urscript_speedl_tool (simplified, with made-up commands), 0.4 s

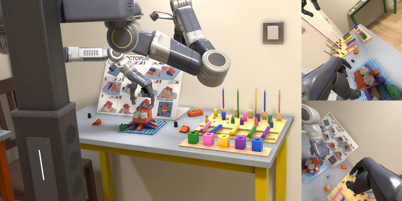R 98 288 1614, 0 100 0, 11 0 99, 9, tips 15 30 124, 15 64 126, 6 43 74, -10 40 66, -22 40 59. L -68 492 1710, 0 100 0, -93 0 36, 47, tips 15 -4 124, 15 -89 125, 6 -43 74, -10 -40 66, -22 -40 59. Base. Camera 600, -2 27 96, 100 7 0

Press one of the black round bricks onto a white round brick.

right: speedl(in_tool([0.000, 0.000, 0.000, 0.00, 0.00, 0.00]), a=5)
right: rq_move(233)
right: set_thumb([0.000, 0.000, 0.000])
right: set_index([0.000, 0.000, 0.000])
right: set_middle([0.000, 0.000, 0.000])
right: set_ring([0.000, 0.000, 0.000])
right: set_little([0.000, 0.000, 0.000])
left: speedl(in_tool([-0.030, 0.143, -0.054, 0.00, 0.00, -0.23]), a=5)
left: rq_move(186)
left: set_thumb([0.000, -0.037, 0.000])
left: set_index([0.001, 0.041, 0.000])
left: set_middle([0.000, 0.000, 0.000])
left: set_ring([0.000, 0.000, 0.000])
left: set_little([0.002, 0.003, 0.001])
set_base([0.000, 0.000, 0.000])
